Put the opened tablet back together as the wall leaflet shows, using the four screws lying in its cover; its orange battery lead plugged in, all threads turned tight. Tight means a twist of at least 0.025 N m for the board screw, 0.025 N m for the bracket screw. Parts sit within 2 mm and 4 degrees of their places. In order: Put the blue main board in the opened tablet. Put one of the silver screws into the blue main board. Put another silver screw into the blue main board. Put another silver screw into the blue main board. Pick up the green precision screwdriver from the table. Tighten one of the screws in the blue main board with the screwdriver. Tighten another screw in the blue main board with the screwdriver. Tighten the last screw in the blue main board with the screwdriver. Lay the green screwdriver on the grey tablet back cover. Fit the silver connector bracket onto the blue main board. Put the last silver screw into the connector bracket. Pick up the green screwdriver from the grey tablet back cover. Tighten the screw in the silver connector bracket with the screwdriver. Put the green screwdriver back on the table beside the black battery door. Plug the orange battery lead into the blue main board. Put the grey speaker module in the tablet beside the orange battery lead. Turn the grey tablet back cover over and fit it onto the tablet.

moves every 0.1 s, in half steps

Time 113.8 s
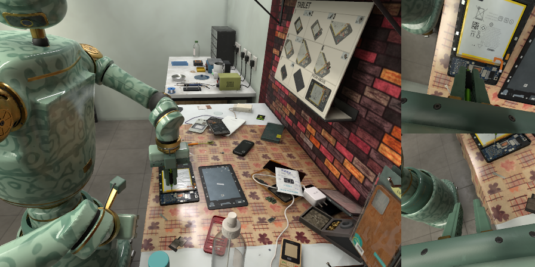C529 R455623360503573569600500495020e388590293 L478625399500600500596500528010e465587468

L500500500500382498500
L500498500498382498500e513476508
L498498500498382500500
L498500502498380500500
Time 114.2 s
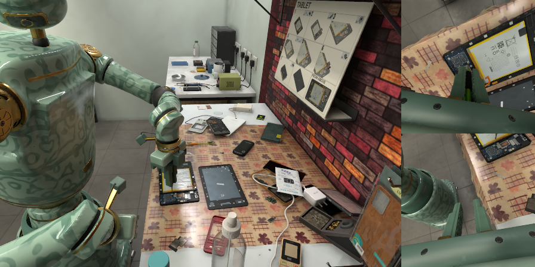C529 R455623360503573569600500495020e388590293 L478625399500600500541500591010e468582470

L500498502498382498500e509474507
L500498500498382498500
L500498500500384500500
L500500500500382500500
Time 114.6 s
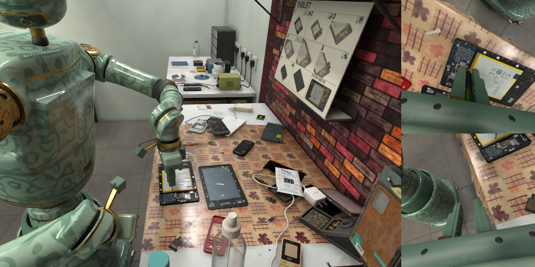C529 R455623360503573569600500495020e388590293 L478625399500600500458500591010e470575471

L500500500498382500500e509476503
L500498500498382498500
L498498500498380498500
L500498500498384500500
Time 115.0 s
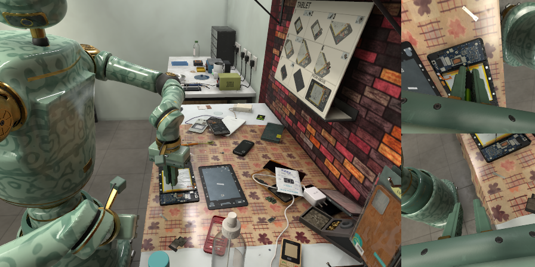C529 R455623360503573569600500495020e388590293 L478625399501600500404501527010e472569471

L500498502498384500500
L500498502498380500500e506474499
L498498500498382500500
L498500500498382500500
